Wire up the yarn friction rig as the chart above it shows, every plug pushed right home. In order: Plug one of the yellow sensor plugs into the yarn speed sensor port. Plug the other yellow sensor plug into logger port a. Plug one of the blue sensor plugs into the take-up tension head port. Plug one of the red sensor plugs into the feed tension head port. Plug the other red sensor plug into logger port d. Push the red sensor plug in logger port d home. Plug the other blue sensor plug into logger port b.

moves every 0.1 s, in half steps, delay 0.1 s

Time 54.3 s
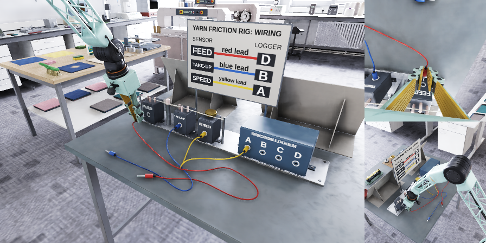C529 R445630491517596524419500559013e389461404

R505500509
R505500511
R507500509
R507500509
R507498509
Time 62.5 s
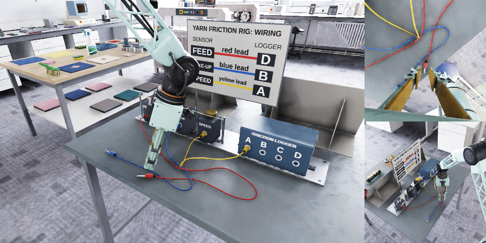C529 R469630408468595500498500400028e426464370

R499538496
R500534498
R500528500
R500524500
R500518500
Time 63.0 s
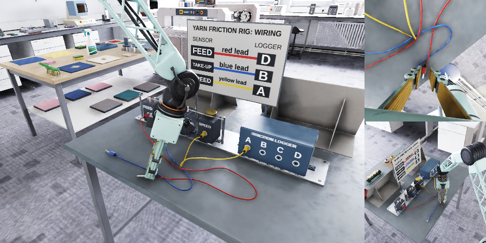C529 R469639408468595501497500400028e431468372

R500512500
R500506500
hold
hold
hold
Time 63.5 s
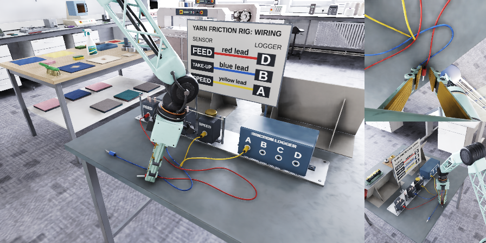C529 R469641408468595501497500400028e431468372

R500504500500500500472
hold
hold
hold
hold
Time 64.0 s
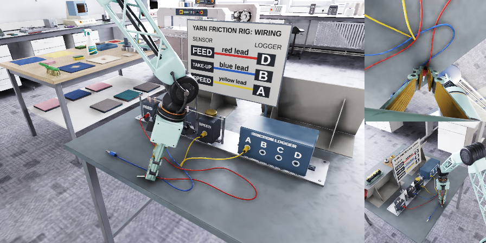C529 R469641408468595502497501400014e431469372

hold
R500494498
R500476498498502500500
R506456499498508500500
R512440498500516500500
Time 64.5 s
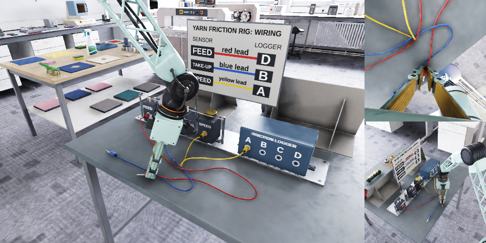C529 R470636407469595502494500400013e428466371

R525440495500524502500
R540448491500532502500
R554464489502536502500
R564474486502538502500
R569486485500538500500
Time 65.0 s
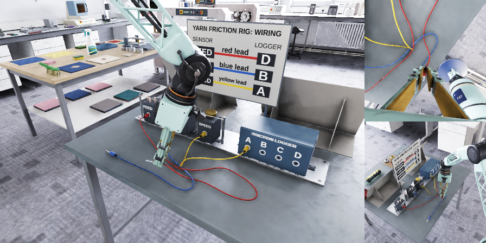C529 R481624405470595511465500406013e428463362

R569492483500538500500
R571496483500538498500
R571500483500538498500
R571500483500538498500
R571500483501538496500
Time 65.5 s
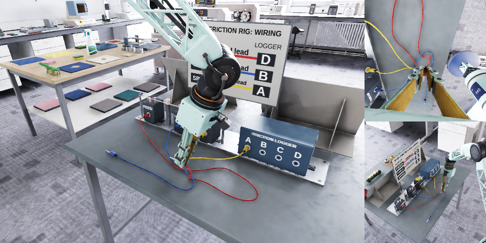C529 R501622401474594520434498425013e436467355

R569500483501538496500
R571502481501538496500
R571502481501538496500
R571500483501538496500
R571500483501538496500
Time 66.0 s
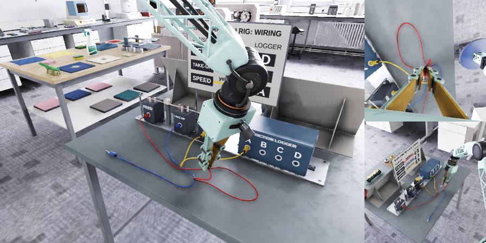C529 R520622396484595528412499452013e443471350

R571502483500540498500
R571502481500540498500
R571500483499538496500
R571500483499538496500
R571500483501538496500
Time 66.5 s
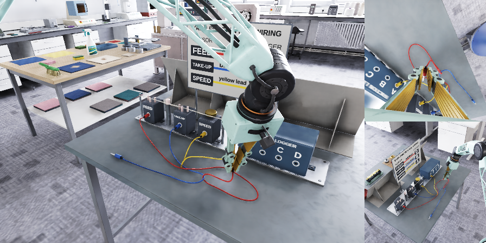C529 R539622391494595531401498487013e449475346

R571500481501538496500
R569500483501538496500
R571504483499540496500
R573506485499540496500
R568508489499538496500
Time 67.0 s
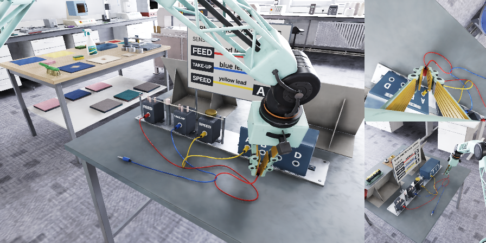C529 R558623386505595531403498523013e455481343

R566510491499536496500
R561514494499534496500
R555516499501530496500
R550518507501526496500
R545518510499524496500
